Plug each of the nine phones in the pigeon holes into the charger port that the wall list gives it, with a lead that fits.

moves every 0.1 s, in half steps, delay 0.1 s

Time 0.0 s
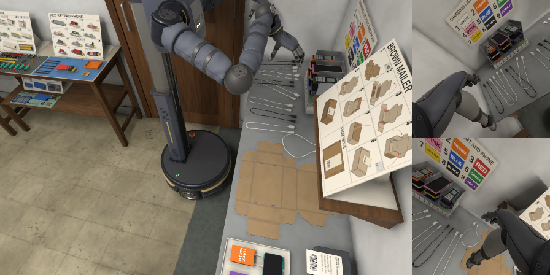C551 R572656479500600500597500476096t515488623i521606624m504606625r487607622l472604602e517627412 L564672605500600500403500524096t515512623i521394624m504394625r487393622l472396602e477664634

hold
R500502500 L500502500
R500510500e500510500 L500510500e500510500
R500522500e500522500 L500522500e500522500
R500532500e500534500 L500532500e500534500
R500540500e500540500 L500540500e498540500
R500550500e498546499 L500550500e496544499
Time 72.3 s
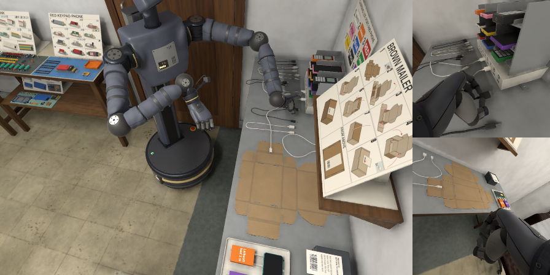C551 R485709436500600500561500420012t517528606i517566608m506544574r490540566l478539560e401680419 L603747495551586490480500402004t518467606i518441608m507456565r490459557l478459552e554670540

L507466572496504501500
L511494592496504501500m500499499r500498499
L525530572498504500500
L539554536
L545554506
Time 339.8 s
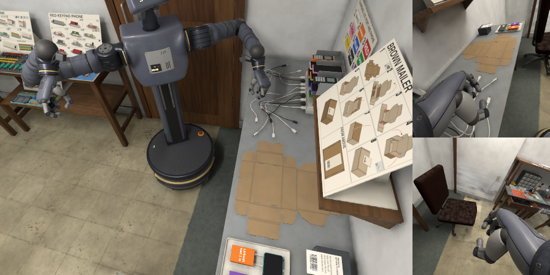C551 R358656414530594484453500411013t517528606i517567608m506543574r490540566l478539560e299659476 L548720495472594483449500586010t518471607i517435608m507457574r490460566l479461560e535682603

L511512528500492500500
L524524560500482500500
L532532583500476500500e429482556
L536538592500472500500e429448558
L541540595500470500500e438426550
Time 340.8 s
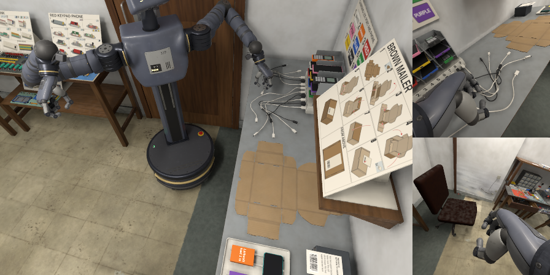C551 R358656414530594484453500412013t517528606i517567608m506543574r490540566l478539560e299659476 L563736531480594474420500560010t518471607i517435608m507457574r490460566l479461560e513660620

L528552565502480500500e518464490
L518548543502486500500e519488492
L509530522
hold
hold
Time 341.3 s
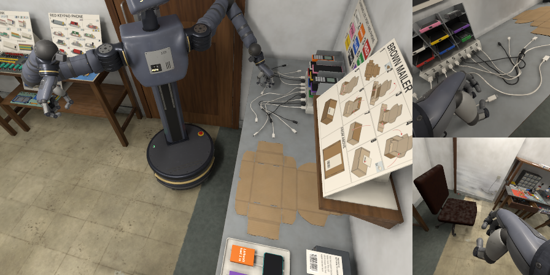C551 R359656414530594484453500412013t517528606i517567608m506543574r490540566l478539560e299658476 L570748546484595471411499546010t518471607i517435608m507457574r490460566l479461560e517651617

hold
hold
L494512493500492500500
L490526486498486500500e443602528
L490534484498484499500e464586513
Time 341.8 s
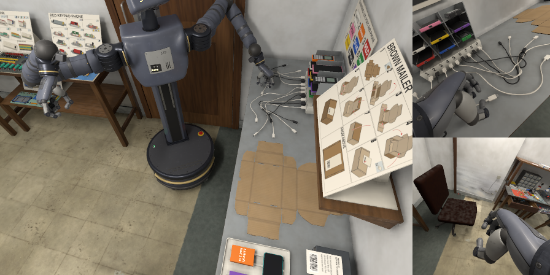C551 R359656413530594484453500412013t517528606i517567608m506543574r490540566l478539560e299658476 L570749545485595472411499545010t518471607i517435608m507457574r490460566l479461560e513656619

L490536486500486500500e488554501
L495534489500492500500e497540497
L499530496500496500500e501528496
L500516500e500514498
Le498506500
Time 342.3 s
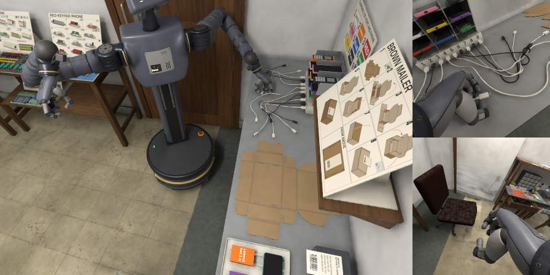C551 R359656414530594484453500411013t517528606i517567608m506543574r490540566l478539560e299659476 L568757542488594469406500535010t518470606i518435608m507457574r490460566l479461560e508672621

L499508502
hold
Lt500498501i501504500
L500508502499500496500t500497501e500500500
L500508502499500494500i500504501e500498500
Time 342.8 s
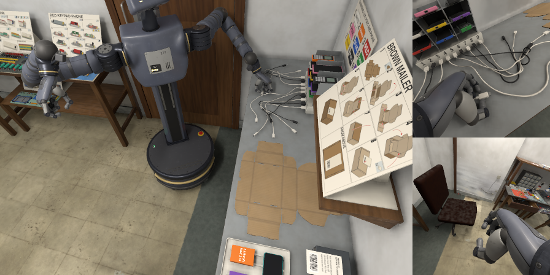C551 R358656414530594484453500412013t517528606i517567608m506543574r490540566l478539560e299659476 L568757542489594469406500535009t518470606i518435607m507457574r490460566l479461560e508672621

L500508500t499497501i500504501e500500500
Li500505500
Lt499498501i501505500
Li500501500
Lt500495498i501506497m500500499r500500499l500500499
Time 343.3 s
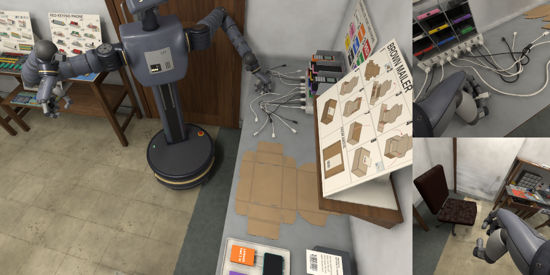C551 R358656414530594484453500412013t517528606i517567608m506543574r490540566l478539560e299658476 L568757542491594468406503535003t518467605i518442608m507457574r490460566l479461560e508671621

L500510502498500500500t501488494i503512492m500500497r500500497l500500497
L502510501489500505500t502482490i504517488l501500497
L502510501480502509500t501483491m500500497r500500497
L502510501474502510500t501482491i497518488m500500497r500500497l501499497
L502510501473500508500t502482491i502519488m500500497
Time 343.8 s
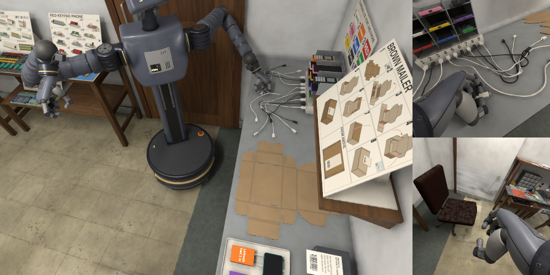C551 R358656414531594484453500411013t517528606i517567608m506543574r490540566l478539560e299658476 L568757542488591460406503535001t518465604i520442608m507457571r490460563l479461557e511668620

L502512501477500507500m500500497r500500497
L502510500485502506500m500500497r500500497l500500498
L502498500499500504500
L502482500510498500500m500500497r500499497l500499498
L502468500514500497500i503518488
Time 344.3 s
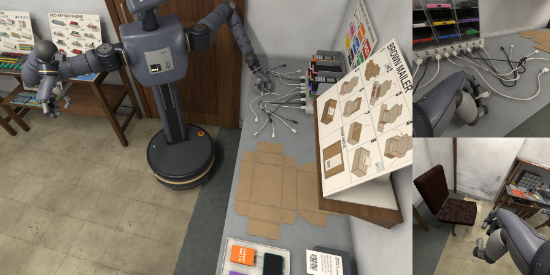C551 R358656414530594484453500412013t517528606i517567608m506543574r490540566l478539560e299658476 L568757542482583447406503535001t518465606i519442608m507457566r490460559l479460553e518661617

L498462500514500497500t501487493i502514491m500499498l500499498
L498464499514500499500t500491496i501510494m500499498r500499498
L500472500512500499500l500499499
L500484500t501491496i501510494m500499499r499498499
hold
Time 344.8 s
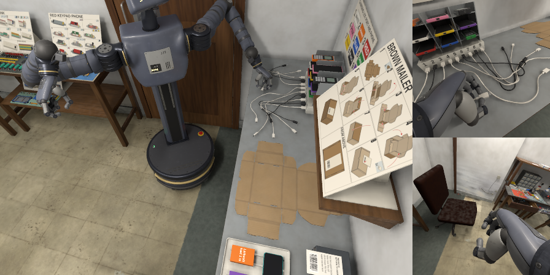C551 R358656414530594484453500412013t517528606i517567608m506543574r490540566l478539560e299658476 L568749542484589458406500535002t517466606i518443609m507456563r490458556l478459551e515655619

L500500500
hold
hold
hold
L520478499500492500500
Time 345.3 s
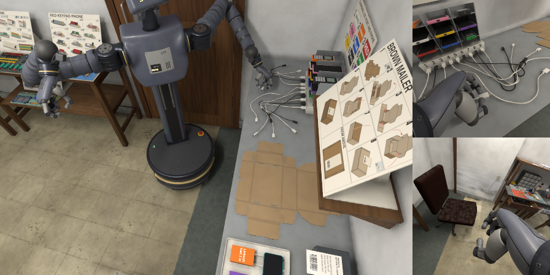C551 R359656414530594484453500412013t517528606i517567608m506543574r490540566l478539560e299658476 L568748542484590458406500535002t518466606i519443609m507455562r490457556l478458550e515654619

L544458502501482498500
L564464503501472498500
L579482504501466498500
L581494505501462498500
L574500507501462498500t501490495i502511494
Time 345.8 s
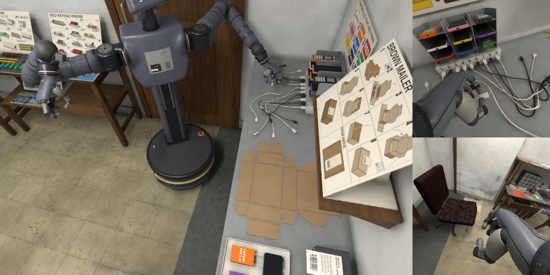C551 R358656414530594484453500412013t517528606i517567608m506543574r490540566l478539560e299658476 L583741542495590457401501514002t518466606i519443609m507455562r490457556l478458550e514659619

L562500510501462498500t501488493i502513492
L550498511503462497500t501486492i502515491e513552487
L542496513504460499500t501484491i501516489e518532488
L538494514504462499500t502482490i501517488e523516486
L536494514503462497500t503483490e529504485
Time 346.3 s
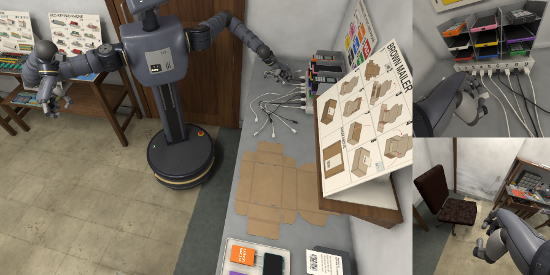C551 R358656414530594484453500412013t517528606i517567608m506543574r490540566l478539560e299659476 L599741545511591460403502478002t517465606i520443609m507455562r490457556l478458550e516675617

L534494515503462497500t503487493i502513491e531506482
L534494515502462500500t503491496i502510494e537496481
L534492513502462500500e542490478
L534494515504462499500t501490495e541500474
L534494515504462499500e537510473
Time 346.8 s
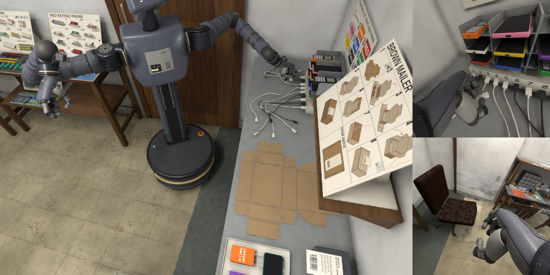C551 R358656414530594484453500412013t517528606i517567608m506543574r490540566l478539560e299659476 L609739550525592469416504445002t518466606i519443609m507455562r490457556l478458550e525675612

L532494515504462501500e538512470
L530494513504462501500e540508468
L526492514502462501500e536500471
L520492516502464501500e540478470
L511492520504464501500e537470473
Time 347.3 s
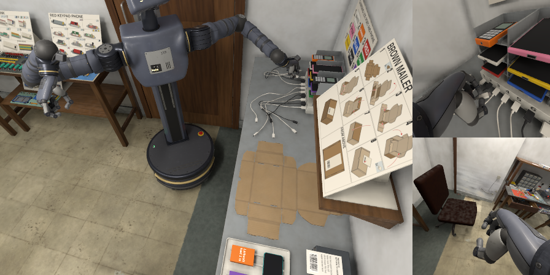C551 R359656414530594484453500411013t517528606i517567608m506543574r490540566l478539560e299659476 L617737554533592481441505420002t517466606i519443609m507455562r490457556l478458550e535677604

L505490521504462501500e533470474
L499490521502462501500e526480478
L497490521502462501500e522494478
L507492519502464501500
L522496513502468501500
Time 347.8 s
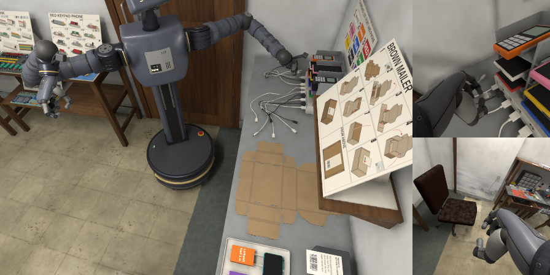C551 R358656414530594484453500412013t517528606i517567608m506543574r490540566l478539560e299659476 L618735561536593496472507404002t517466606i519443609m507455562r490457556l478458550e543671598

L538504503502480501500
L546508495
L532506495500498500500i502511493
L512500497t502487493i502513492
Lt502488494i501512492
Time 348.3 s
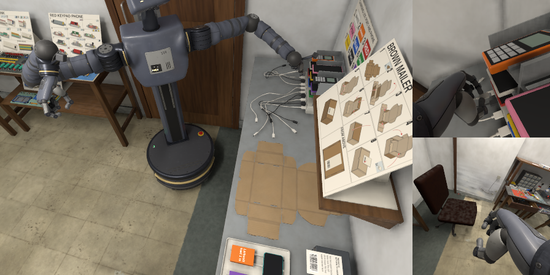C551 R359656414530594484453500411013t517528606i517567608m506543574r490540566l478539560e299659476 L627736561536593502484508402002t518466606i521443609m507455562r490457556l478458550e550670589

Lt501490495i499509494
hold
hold
hold
L500502500
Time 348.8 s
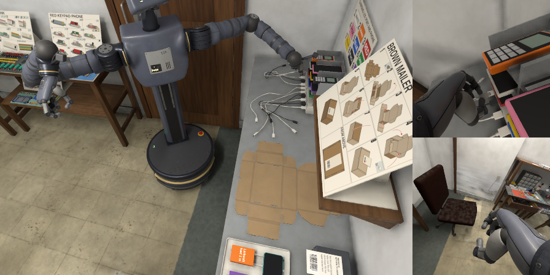C551 R359656414530594484453500412013t517528606i517567608m506543574r490540566l478539560e299659476 L626736561536593502484508402002t517466606i518443609m507455562r490457556l478458550e550670589

hold
L500500500
hold
hold
hold
L506496499
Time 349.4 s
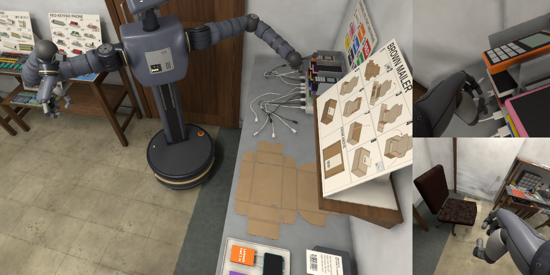C551 R359656414530594484453500412013t517528606i517567608m506543574r490540566l478539560e299659476 L626736561536593502484508402002t517466606i518443609m507455562r490457556l478458550e550670589

L514494497
L513496495
L509500496
L506500499
L506500499
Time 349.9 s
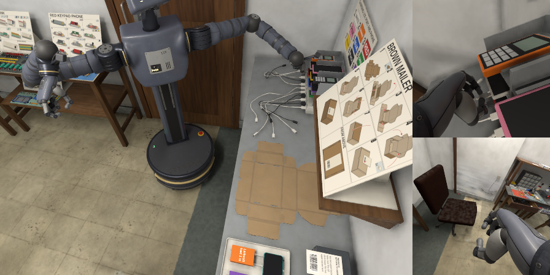C551 R359656414530594484453500411013t517528606i517567608m506543574r490540566l478539560e299659476 L629735560536593502484508402002t517465606i518443609m507455562r490457556l478458550e551669587

L508500498t502489495i503512493
L508500498t502487493i503513491e503504495
Lt503486492i502515490e503504495
Lt504484491i499516489
Lt505481489i503519487
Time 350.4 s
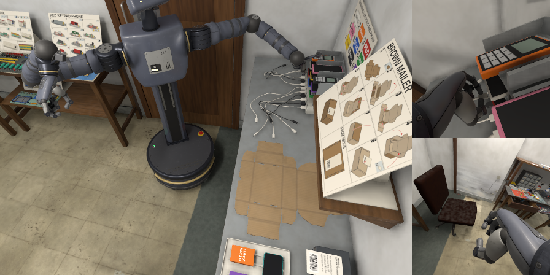C551 R358656414530594484453500411013t517528606i517567608m506543574r490540566l478539560e299659476 L630735560536593502484508402002t515465606i518443609m507455562r490457556l478458550e552669586

Lt505480488i504519486
hold
Lt505479486i505521484
L505502497t505478485i504522483
L507502496i505522483
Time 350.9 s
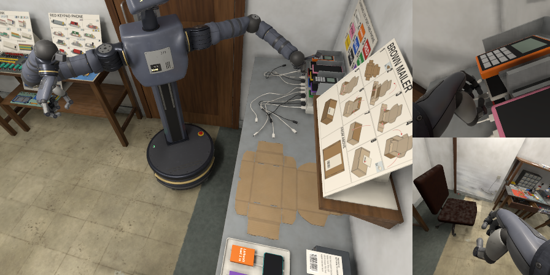C551 R358656414530594484453500412013t517528606i517567608m506543574r490540566l478539560e299658476 L630735560536593502484508402002t516465606i519443609m507455562r490457556l478458550e552669586

L507502496t506477485
L510502498
L511504495
L513504493
L515504492
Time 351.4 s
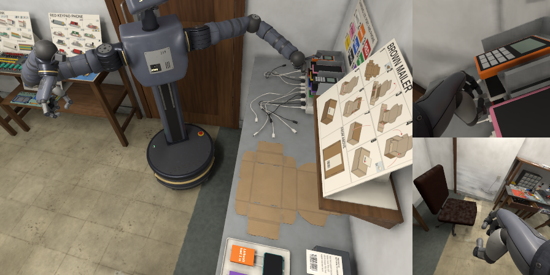C551 R358656414531594484453500411013t517528606i517567608m506543574r490540566l478539560e299658476 L630735560536593502484508402002t515465606i518442609m507455562r490457556l478458550e552669585

L515502492
hold
hold
L515502492
L515502492
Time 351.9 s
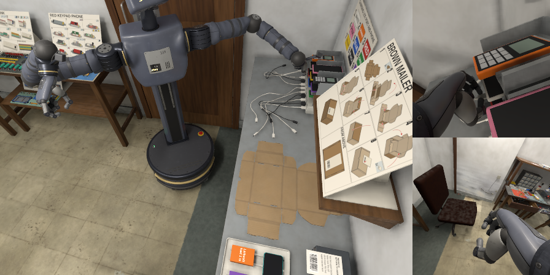C551 R358656414531594484453500411013t517528606i517567608m506543574r490540566l478539560e299658476 L631735560536593502484508402002t515465606i518442609m507455562r490457556l478458550e553669585

L512502491
L514502490
hold
hold
hold
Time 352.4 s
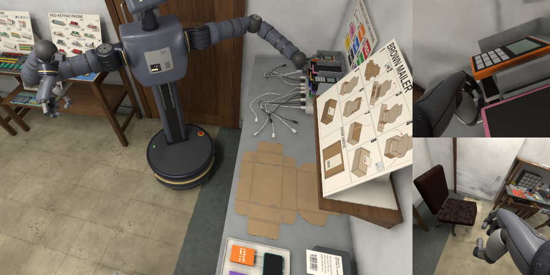C551 R358656414531594484453500411013t517528606i517567608m506543574r490540566l478539560e299658476 L632735560536593502485508402002t516465606i518442609m507455562r490457556l478458550e553669583

hold
hold
hold
hold
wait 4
L507502496t504484491i504517489
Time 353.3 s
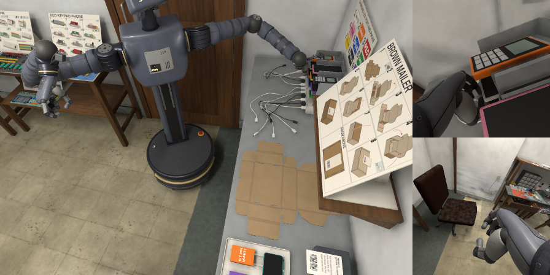C551 R358656414531594484453500412013t517528606i517567608m506543574r490540566l478539560e299658476 L632735559536593502485508402001t517465606i518442609m507455562r490457556l478458550e554669583

L505502497t501495498i501506497
L501504498t500501500i500499500
Lt500503500i500498500
L500502500t500504501i500496500
L498502500t500505501i499495500m500500501
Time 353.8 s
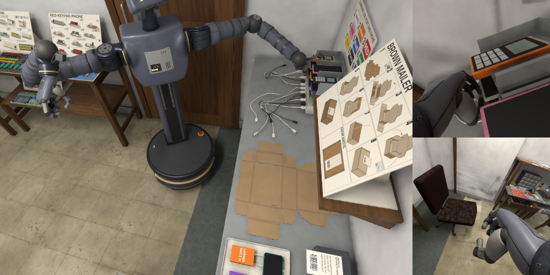C551 R358656414530594484453500412013t517528606i517567608m506543574r490540566l478539560e299658476 L632736559536593502484508402003t516465606i518441609m507455562r490457556l478458550e553669584

L490504502496504501500t500502500i499495499m500501505r500501502l500501501
L481504507492506502500t501501500i500498499m500501506r500502506l501502505e479514532
L476504510490508502500m500500506r500501505l501503505e472518539
L477504507490508502500m500500506r500503505l501501506
L486504503m500500505r500502503l500501504
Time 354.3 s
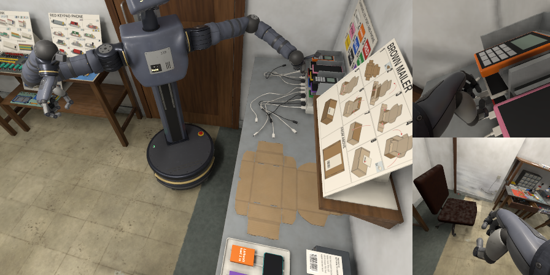C551 R358656414530594484453500412013t517528606i517567608m506543574r490540566l478539560e299659476 L629736560535594496480503402009t517469606i518436608m507456568r490459560l479460555e550671589

L496502501498502500500m500501504r500501503l500500503
L500500500l500500502
Li500501499r500500502
Lr500499502
Li500501500
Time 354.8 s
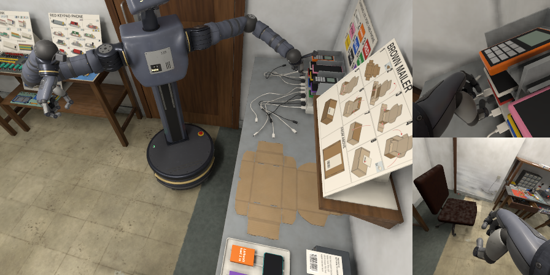C551 R359656414530594484453500411013t517528606i517567608m506543574r490540566l478539560e299658476 L627737560534594492478500403008t517469606i518436608m507457574r490461565l478461559e548672592

hold
L500498500
hold
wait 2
L500500498t500495500i500505500
hold
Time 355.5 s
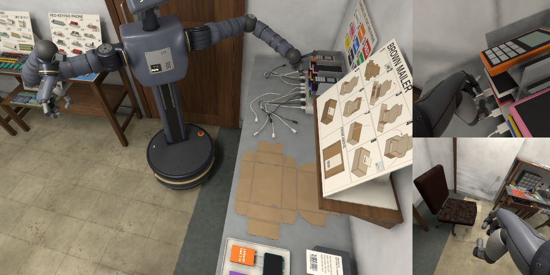C551 R359656414530594484453500412013t517528606i517567608m506543574r490540566l478539560e299658476 L627737561534594492478500402008t517469606i518437608m507457574r490460566l478461559e548671592

L501500498i501505500
Lt500498500i501505500
L500500500i501505500
Lt500499500i500505500
Lt500498500i500500499
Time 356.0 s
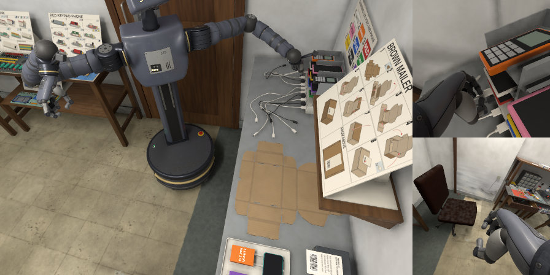C551 R359656414530594484453500412013t517528606i517567608m506543574r490540566l478539560e299658476 L627737560534594492478500402000t517464607i519445609m507457574r490460566l478461559e548671592

Lt500497500
Lt501497498i501505497
L500498500t501490494i502513493m500500498r500500497l501500498
Lt503484489i504519488m500500497
Lt503482488i504519487m500500497r500500497l501500497
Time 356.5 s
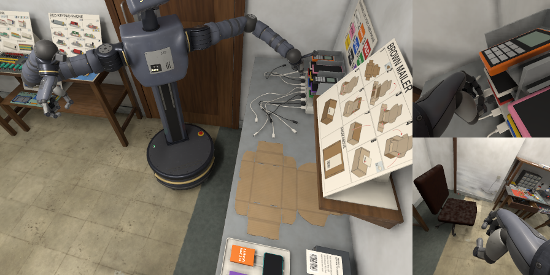C551 R359656414530594484453500412013t517528606i517567608m506543574r490540566l478539560e299658476 L627737561534594492478500402000t518462606i520447607m507457573r490460565l479461558e548671592

Lm500500497r500500497
L501500498t502486492i503514491m500500497l501500498
Lt501490495i502511494m500500497r500500497l500500498
L502500500m500500497r500500497l500500498
L504500501t502488493i503513492m500500497l500500498
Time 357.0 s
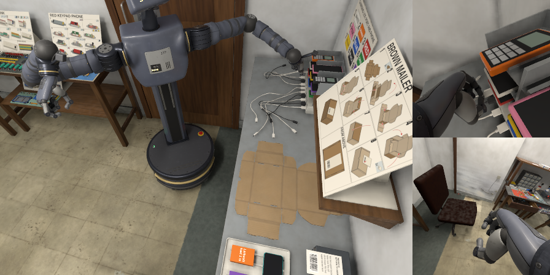C551 R358656414530594484453500411013t517528606i517567608m506543574r490540566l478539560e299658476 L627736560534594492478500402000t517462606i519448608m507457568r490460561l479461555e548671592

L506500499t503486491i503515490m500500497r500499497l500499498
L509502496t503484490i503516489m500500497l500499498
L513502495t503482488i504518487m500499498l500499498
L517502492t504481488r500499499
L517504492m500499499l500499499
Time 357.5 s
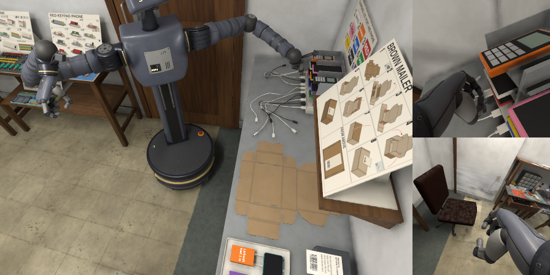C551 R358656414531594484453500411013t517528606i517567608m506543574r490540566l478539560e299658476 L628736561534594493478500402000t516461606i519448608m507456564r490459557l478459552e548671591

Lr500499499
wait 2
Lt504484490i504516489m500500501r499499500
Lt503493496i502505495m500502503r500500503l500501501
Lt502505500i499492499m500501507r500502508l501502506
Lt501509502i498488500l501502507
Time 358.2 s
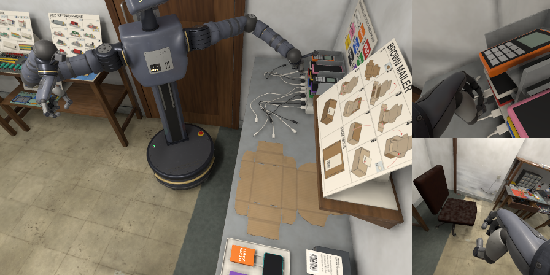C551 R358656414531594484453500411013t517528606i517567608m506543574r490540566l478539560e299658476 L628737561534594493478500402000t516462606i519448607m507456564r490458557l478459551e549671591

Lt501511503i498487502m499500506r500501505l501501506
Lt500508501i497488503m499500502r500500502l500500503
Lt500502500i498491503m500500502r500500502l500500502
L514502499t500499499m500500502
L503504503i500501500m500500503
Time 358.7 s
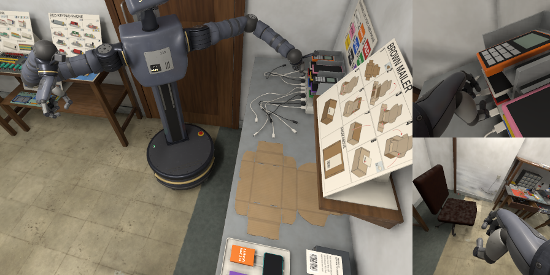C551 R358656414531594484453500412013t517528606i517567608m506543574r490540566l478539560e299658476 L629736559535593492478500402013t517472607i517432608m506457571r490460565l479461559e549671590

L491498506500500500500i501504499
L483496508i501504499
R500500500 L483498508i500503500
R502500500 L486488503
L486468501i500501500e486504518
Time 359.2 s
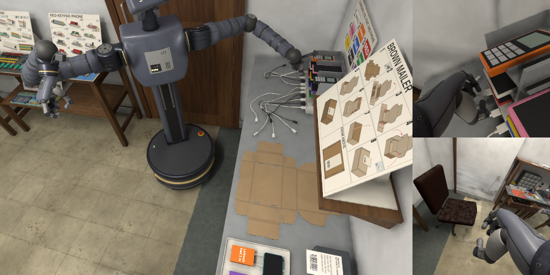C551 R358656414530594484453500412013t517528606i517567608m506543574r490540566l478539560e299659476 L627737561535593492478500402010t518471606i518435608m506457574r490460566l479461560e548671592

R498500500 L478454520500502498500e471510534
L470452548499504496500
L468472573496506493500
L473502593498506490500e425506567
L478518589498506490500e429498558
